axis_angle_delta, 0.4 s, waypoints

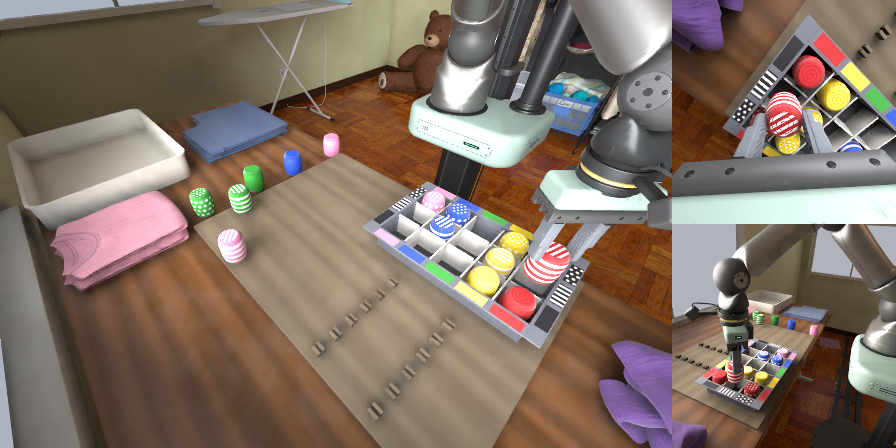R 443 390 127, 0 0 -100, 71 -71 0, 41. Camera 862 387 450, -49 -53 -69, -73 69 -1

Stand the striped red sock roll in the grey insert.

position: 0.0 0.0 -4.0; gripper: 0.1
